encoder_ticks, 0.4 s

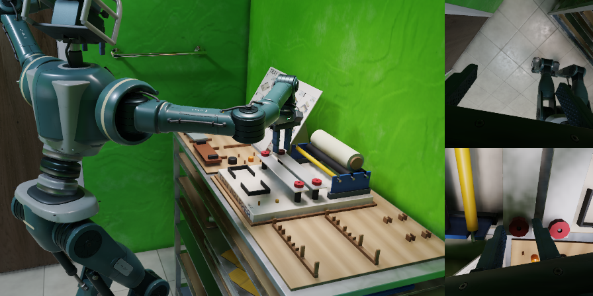R joints 89 65 -81 84 -91 98 123, 486 -424 107, 0 0 -100, -97 23 0, 37. L joints 2 134 10 95 135 -96 10, 357 412 328, 0 0 -100, 0 -100 0, 110. Torso joints 359. Base. Camera -660 -1153 640, 70 60 -37, 66 -75 3
3064,2789,1121,3008,1011,3162,3443,37,2072,3569,2159,3126,3582,958,2164,110,359,0,0,2048

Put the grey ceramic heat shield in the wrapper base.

3082,2756,1134,3031,1021,3191,3363,37,2072,3570,2159,3126,3582,958,2164,110,359,0,0,2048
